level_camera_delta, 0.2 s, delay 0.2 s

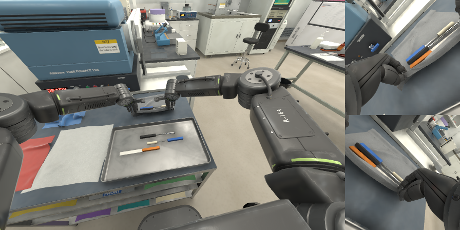R -24 464 506, 1 100 -6, -19 6 98, 0, tips 13 37 102, 17 48 105, 3 46 104, -11 43 102, -23 45 92. L -210 464 471, 2 100 -7, 18 -7 -98, 0, tips 12 -41 102, 18 -49 106, 3 -47 106, -11 -40 102, -23 -42 92. Base. Camera 507, 0 72 69, 100 0 0

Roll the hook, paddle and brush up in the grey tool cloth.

R495497523495500500500t500503499i500496499m500499500r500500500l500500500 L496497523495500499500t501498500i499508497m501504498r500499500l500500500 B500500500
